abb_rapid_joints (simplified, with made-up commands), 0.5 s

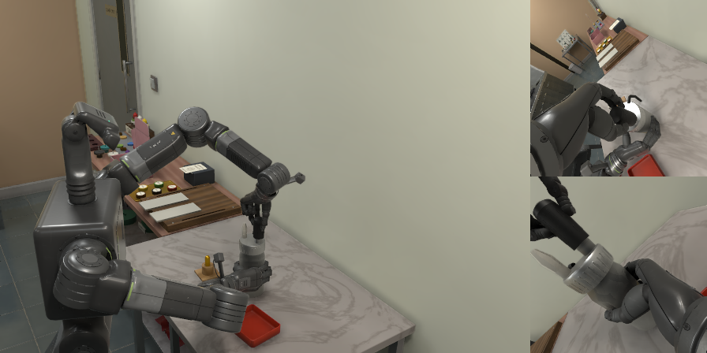R joints 69 -1 -117 85 -30 -58 -159, 451 233 103, 23 96 -17, 97 -23 0, 73, tips 14 4 124, 20 92 125, 3 93 125, -13 94 122, -29 92 108. L joints 121 20 -126 85 110 -106 160, 468 212 262, 0 0 -100, 33 -95 0, 27, tips 14 -24 124, 24 -66 125, 7 -67 125, -10 -43 56, -22 -42 51. Torso joints 374. Base. Camera 203 -1186 1021, 18 90 -39, 98 -19 2
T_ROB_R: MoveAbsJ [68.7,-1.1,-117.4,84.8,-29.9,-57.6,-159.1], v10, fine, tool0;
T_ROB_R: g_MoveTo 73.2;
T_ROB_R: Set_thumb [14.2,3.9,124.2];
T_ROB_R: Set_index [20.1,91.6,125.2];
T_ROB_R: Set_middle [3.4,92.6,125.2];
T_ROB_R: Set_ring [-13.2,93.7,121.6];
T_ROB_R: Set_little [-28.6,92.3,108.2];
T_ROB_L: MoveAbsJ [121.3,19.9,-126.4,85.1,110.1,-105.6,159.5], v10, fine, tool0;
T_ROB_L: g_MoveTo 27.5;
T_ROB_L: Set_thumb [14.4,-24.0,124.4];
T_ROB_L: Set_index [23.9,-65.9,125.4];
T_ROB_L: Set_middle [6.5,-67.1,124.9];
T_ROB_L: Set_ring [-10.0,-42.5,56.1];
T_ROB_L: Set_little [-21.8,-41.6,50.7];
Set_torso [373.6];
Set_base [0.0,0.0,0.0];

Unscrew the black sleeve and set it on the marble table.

T_ROB_R: MoveAbsJ [68.7,-1.1,-117.4,85.0,-29.7,-57.6,-159.1], v10, fine, tool0;
T_ROB_R: g_MoveTo 58.4;
T_ROB_R: Set_thumb [19.1,50.6,115.4];
T_ROB_R: Set_index [20.1,64.7,123.2];
T_ROB_R: Set_middle [4.1,78.6,124.3];
T_ROB_R: Set_ring [-12.6,87.1,122.0];
T_ROB_R: Set_little [-29.1,92.3,108.1];
T_ROB_L: MoveAbsJ [123.3,13.3,-138.7,72.8,131.1,-105.2,172.7], v100, fine, tool0;
T_ROB_L: g_MoveTo 12.9;
T_ROB_L: Set_thumb [17.0,-42.1,119.8];
T_ROB_L: Set_index [22.7,-56.6,123.1];
T_ROB_L: Set_middle [6.1,-60.5,122.7];
T_ROB_L: Set_ring [-10.1,-42.8,56.1];
T_ROB_L: Set_little [-21.1,-40.8,51.0];
Set_torso [374.5];
Set_base [0.1,0.0,0.0];
